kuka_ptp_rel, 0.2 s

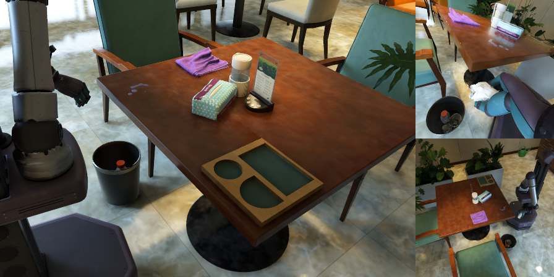R joints -73 34 18 108 120 -69 -8, 229 405 682, 27 25 -93, 79 -61 7, 8, tips 23 32 126, 21 58 125, 4 52 122, -12 48 117, -25 52 107. Torso joints 428. Base. Camera 86 -814 1402, 40 68 -61, 88 -46 7

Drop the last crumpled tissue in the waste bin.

PTP_REL {A1 -0.53, A2 6.45, A3 -2.09, A4 -2.62, A5 -5.20, A6 5.06, A7 0.42}
GRIP(0.0)
SET_torso({t1 -1.1})
